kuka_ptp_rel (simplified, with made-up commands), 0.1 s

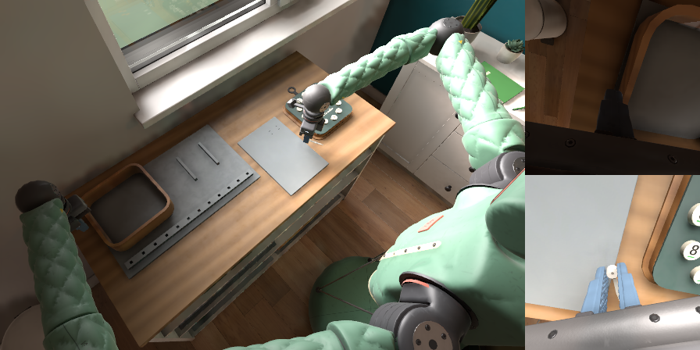R joints 94 49 -98 124 -91 84 54, 626 -150 54, 0 0 -100, 36 -93 0, 14. L joints 101 57 -106 71 -82 85 11, 894 603 90, 0 0 -100, -3 -100 0, 0. Torso joints 526. Base. Camera 303 452 968, 32 -36 -88, -73 -69 1

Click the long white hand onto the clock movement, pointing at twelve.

R: PTP_REL {A1 0.64, A2 0.97, A3 0.01, A4 -0.38, A5 0.52, A6 0.43, A7 -10.64}
R: GRIP(0.0)
L: PTP_REL {A1 -0.20, A2 0.03, A3 0.50, A4 -0.03, A5 -0.21, A6 0.29, A7 0.00}
SET_torso({t1 -1.6})
